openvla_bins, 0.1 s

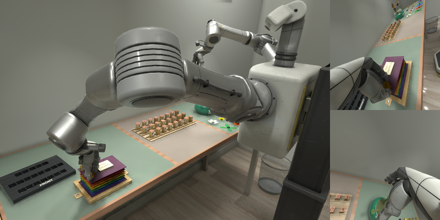R 198 -247 1356, -5 93 37, -31 -36 88, 104, tips 9 -10 133, 25 112 135, 7 113 135, -11 113 131. L -245 209 743, -6 93 36, 1 36 -93, 18, tips 16 -33 134, 25 -66 135, 7 -68 135, -11 -44 66. Base. Camera 569, 5 -93 -36

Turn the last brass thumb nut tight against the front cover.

128 128 128 128 128 128 255 128 128 128 128 128 128 128 128 128 128 128 128 128 128 128 126 165 142 7 128 127 128 129 129 127 128 129 128 128 128 127 128 128 128
